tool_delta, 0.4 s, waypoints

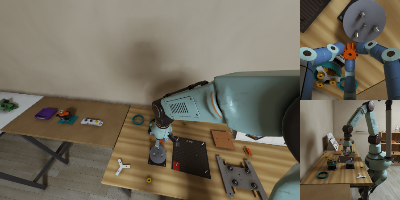R 55 536 274, 0 100 1, -100 1 -8, 20, tips 0 -18 146, 16 9 146, -15 8 147. Base. Camera 669, 0 68 74, 100 0 0

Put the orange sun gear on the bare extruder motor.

R535513514499501496485t500512495i486492492m517490491
